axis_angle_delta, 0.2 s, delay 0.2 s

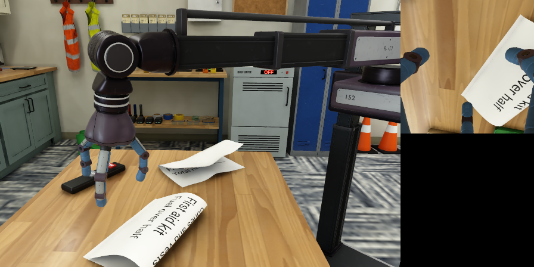R 918 -215 989, 5 -14 -99, -33 93 -14, 108, tips 0 -62 147, 54 31 147, -54 31 147. Camera 1148 289 1260, -65 -69 -31, -73 68 1

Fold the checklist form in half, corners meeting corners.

position: 0.0 0.0 -4.2; rotation: -0.06 -0.34 -0.94 0.1; gripper: 10.9; thumb: 0.0 0.0 0.0; index: 0.0 0.0 0.0; middle: 0.0 0.0 0.0
